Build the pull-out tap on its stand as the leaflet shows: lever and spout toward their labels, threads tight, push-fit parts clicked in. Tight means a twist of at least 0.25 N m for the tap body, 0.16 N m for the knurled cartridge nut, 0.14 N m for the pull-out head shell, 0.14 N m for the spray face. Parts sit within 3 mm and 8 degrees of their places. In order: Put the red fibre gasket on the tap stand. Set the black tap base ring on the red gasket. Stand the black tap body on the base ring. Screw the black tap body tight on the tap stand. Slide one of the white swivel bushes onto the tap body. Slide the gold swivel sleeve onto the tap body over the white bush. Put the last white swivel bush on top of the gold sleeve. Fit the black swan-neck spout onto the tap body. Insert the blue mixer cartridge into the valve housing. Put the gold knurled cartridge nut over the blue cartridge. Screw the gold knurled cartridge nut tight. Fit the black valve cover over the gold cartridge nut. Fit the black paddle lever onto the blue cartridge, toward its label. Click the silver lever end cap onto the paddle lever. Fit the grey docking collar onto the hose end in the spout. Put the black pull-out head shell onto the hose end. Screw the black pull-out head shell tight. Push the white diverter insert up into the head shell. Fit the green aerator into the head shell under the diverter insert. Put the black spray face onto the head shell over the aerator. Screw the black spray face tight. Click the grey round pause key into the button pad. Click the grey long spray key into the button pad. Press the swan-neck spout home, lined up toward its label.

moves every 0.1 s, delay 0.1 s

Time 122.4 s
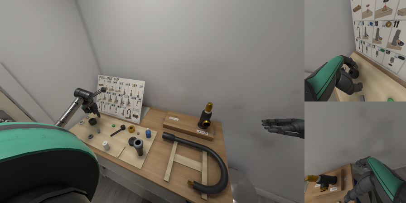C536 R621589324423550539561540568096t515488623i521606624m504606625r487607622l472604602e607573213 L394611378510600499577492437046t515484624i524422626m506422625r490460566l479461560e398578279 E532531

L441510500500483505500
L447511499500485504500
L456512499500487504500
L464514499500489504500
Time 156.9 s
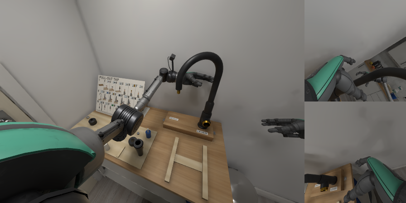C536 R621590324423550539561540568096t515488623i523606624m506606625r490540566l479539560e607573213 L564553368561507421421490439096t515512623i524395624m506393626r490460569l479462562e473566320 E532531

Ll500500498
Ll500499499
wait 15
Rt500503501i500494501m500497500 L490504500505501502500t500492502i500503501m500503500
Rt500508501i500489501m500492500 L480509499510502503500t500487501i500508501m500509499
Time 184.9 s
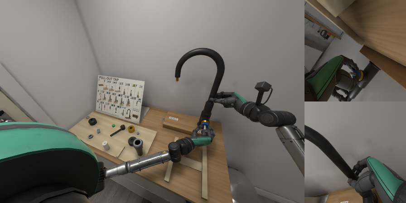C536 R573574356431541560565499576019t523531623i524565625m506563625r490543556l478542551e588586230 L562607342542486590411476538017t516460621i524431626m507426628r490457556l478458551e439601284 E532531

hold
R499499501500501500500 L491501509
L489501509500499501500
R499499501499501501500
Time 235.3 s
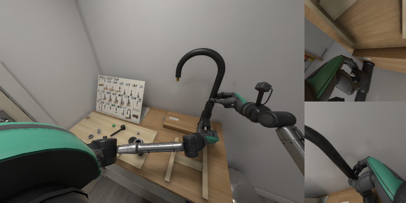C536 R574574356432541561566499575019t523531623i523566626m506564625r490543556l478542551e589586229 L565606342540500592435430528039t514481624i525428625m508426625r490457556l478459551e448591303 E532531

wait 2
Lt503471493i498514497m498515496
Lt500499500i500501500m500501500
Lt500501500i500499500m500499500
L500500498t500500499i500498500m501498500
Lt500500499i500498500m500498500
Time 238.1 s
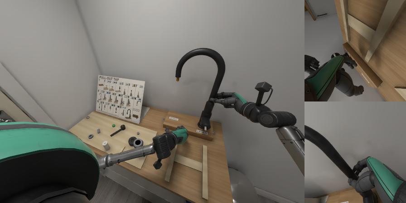C536 R574574356432540561566499575019t523531623i523566626m506564625r490543556l478542551e589586229 L521612342490546588404472504064t515492624i524414626m506413626r490459566l479461560e422594287 E532531

L438495522478473483500e468487481
L438498523478473483500e471487480
L437500524478473483500e476489478
L436501525479473484500
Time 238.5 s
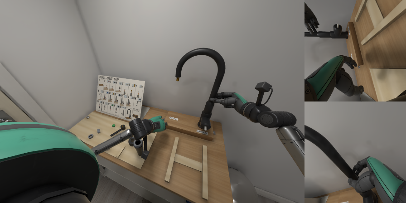C536 R574574356432540561566499575019t523531623i523566626m506564625r490543556l478542551e589585229 L491611350477579557405495468064t515492624i524414626m506413626r490459566l479461560e405586277 E532531

L436502525480473484500
L436502524481474483500
L439501521482475484500
L444501518484477485500
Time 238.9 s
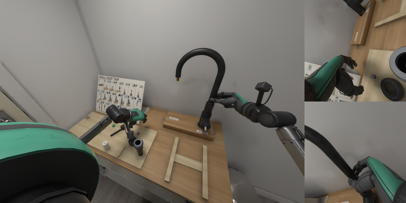C536 R574574356432540561566499575019t523531623i523566626m506564625r490543556l478542551e589586229 L465613358484596524423503436064t515492624i524414626m506413626r490459566l479461560e402586269 E532531

L452503515487481487500
L460506512489484489500
L471511508492489492500
L483514505495493495500
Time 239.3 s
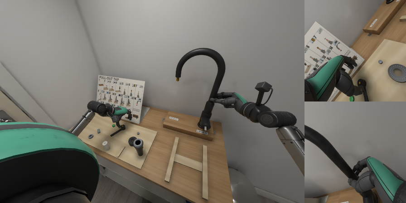C536 R574574356432541561566499575019t523531623i523566626m506564625r490543556l478542551e589586229 L449614363497600504441502419064t515492624i524414626m506413626r490459566l479461560e403587267 E532531

L492513502
L497507501
hold
hold
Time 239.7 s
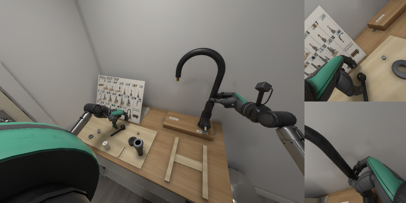C536 R574574356432541561566499575019t523531623i523566626m506564625r490543556l478542551e589586229 L444619364502600500446501416064t515492624i524414626m506413626r490459566l479461560e403588266 E532531

hold
L501505501t500494500i500505500m500505500
L501510501
L500513501500499500500t500495500i500505500m500505500
L500513500t500496500i500505500m500505500
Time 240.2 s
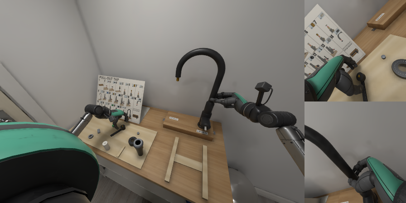C536 R574574356432541561566499575019t523531623i523566626m506564625r490543556l478542551e589586229 L444621364502600500446501416055t515488624i524418626m506418626r490459566l479461560e404588266 E532531

L500512500t500495500i499503500m500503499
L500510500t501478497i499511499m500511498r500500498l500499498
L500506500t500498500i500502500m500502500r500501500l500499500
Lt500505501i500499500m500499501
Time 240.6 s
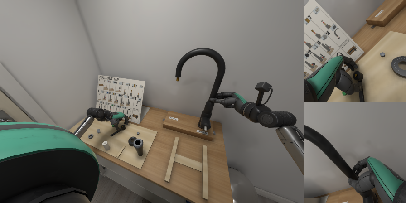C536 R574574356432541561566499575019t523531623i523566626m506564625r490543556l478542551e589586229 L444626364502600500447501415033t515474623i523426625m506426624r490459565l479461559e405589265 E532531

Lt500511501l500500501
Lt500505500
Lt500497500i500503500m500503500
Lt500494500i500505500m500505500
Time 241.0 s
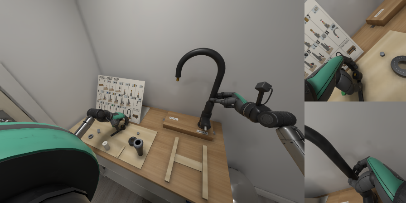C536 R574574356432541561566499575019t523531623i523566626m506564625r490543556l478542551e589586229 L444626364502600500447501415046t515484624i523423625m506423626r490460566l479461560e405589265 E532531

Li500505500m500505500
Lt500496500i500505500m500505500
Lt500496500i500505500m500505500
Li500505500m500505500
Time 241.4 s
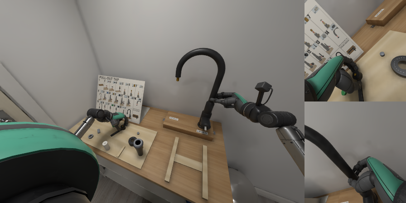C536 R574574356432541561566499575019t523531623i523566626m506564625r490543556l478542551e589586229 L444626364502600500447501415032t515477624i523430625m506430626r490460566l479461560e405589265 E532531

Lt500496500i500505500m500505500
Lt500496500i500505500m500506500
Lt500499500i500505500m500503500
Lt500495499i500502499m500502499
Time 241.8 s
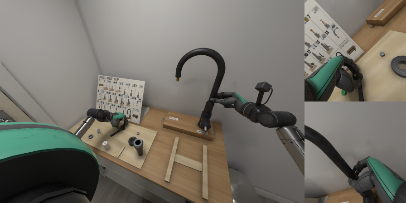C536 R574574356432541561566499575019t523531623i523566626m506564625r490543556l478542551e589586229 L444626364502600500447501415025t515475625i524435626m506435626r490460566l479461560e405589265 E532531

Rt503535483i498481493 Lt501486496i499505498m500505497r500499498l500500498
Lt502477493i499508497m500509496r500500497
Lt502477493i498510497m500510496l501500497
Li498511496m500511495r500500497
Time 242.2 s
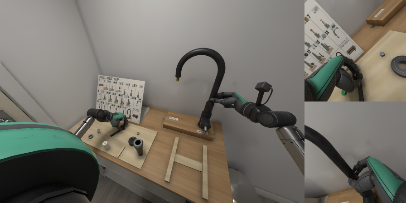C536 R574574356432541561566499575019t523531623i523566625m506564625r490543556l478542551e589586229 L444626364502600500447501415022t516472624i524436625m506436625r490460563l479461558e405589265 E532531

Lr500500497l501499498
Li499511497r500500497l500500498
Lm499511496r500500497l500500498
hold
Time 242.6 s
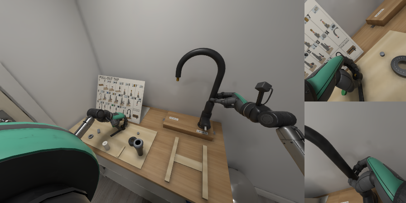C536 R574574356432541561566499575019t523531623i523566625m506564625r490543556l478542551e589585229 L444626364502600500447501415021t516473624i524436625m507436625r491460560l479460555e405589265 E532531

Lr499499498l500499498
L500499501
L500497501
L500494501r500499499l500499498
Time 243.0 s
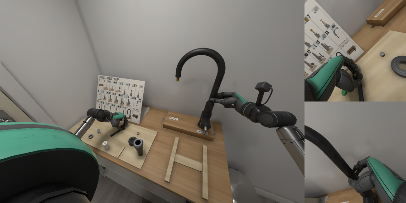C536 R574574356432541561566499575019t523531623i523566625m506564625r490543556l478542551e589585229 L444626364502600500447501415021t516473624i524437625m506436625r490460558l478459553e405589265 E532531

L501491500499500501500
L505485499500503502500
L511480499501507504500r500499499
L524483498502514508500
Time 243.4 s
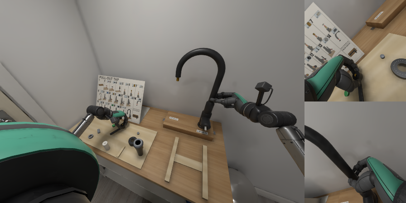C536 R574574356432541561566499575019t522531623i523566625m506564625r490543556l478542551e589585229 L446621363500600500444500417021t516473624i524437625m506436625r490459557l478458551e404588266 E532531

L538490496503521512500
L549498492504528516500e498489530
L556502489506533518500
L562502486508535519500
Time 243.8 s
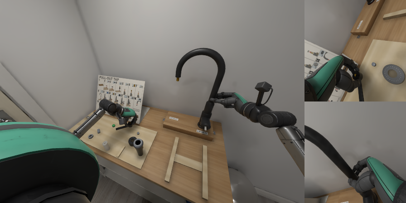C536 R574574356432541561566499575019t522531623i523566625m506564625r490543556l478542551e589586229 L462618361481598508421490439021t516473624i524437625m506436625r490458556l478458551e402584276 E532531

L564500483510536519500
L564498481512536519500e524499538
L563497479513536518500e533508531
L564495477515535517500
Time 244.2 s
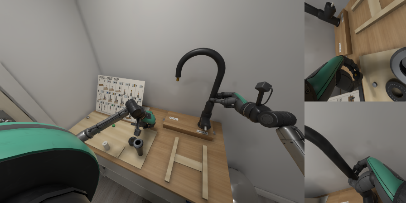C536 R574574356432541561566499575019t523531623i523566625m506564625r490543556l478542551e589585229 L487617355465586537406470482021t516473624i525436625m506437625r490458556l478458551e408580293 E532531

L562495476517535516500
L561495474519535516500t502478493i497512496m500509497r500499500
L559495473520534515500
L558495473522534515500
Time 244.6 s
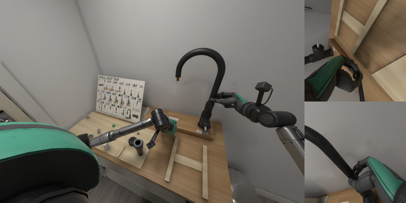C536 R574574356432541561566499575019t522531623i523566625m506564625r490543556l478542551e589585229 L513614347474564573417447516021t516473624i524436625m506437625r490458556l478458551e424585302 E532531

L556496472524533516500
L553495470525532517500
L549494470524530517500
L544493472523527516500
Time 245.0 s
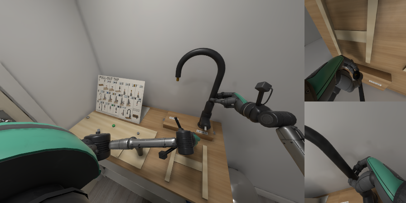C536 R574574356432541561566499575019t522531623i523566625m506564625r490543556l478542551e589585229 L540610334506526596448419526021t516473624i524436625m506437625r490457556l478458551e446588307 E532531

L538492476521523515500
L532493482518519513500
L528494490514516511500
L522496500509511507500
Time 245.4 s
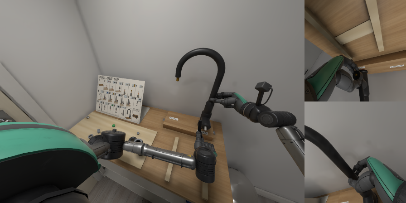C536 R574574356432541561566499575019t522531623i523566625m506564625r490543556l478542551e589585229 L555606326531504595471405513021t516473624i524436625m506437625r490457556l478458551e458586309 E532531

L515497508505506504500
L507499507
L502500503501501500500
hold
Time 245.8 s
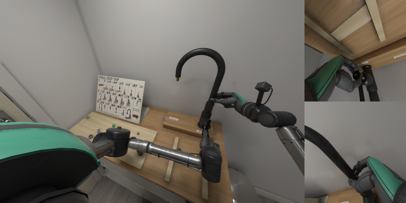C536 R574574356432541561566499575019t522531623i523566625m506564625r490543556l478542551e589585229 L560606328536501593475404510021t516473624i524436625m506437625r490457556l478458551e461585310 E532531

L499500501500500500500
Rt504535483
L501500503500500501500
L502500505501500502500
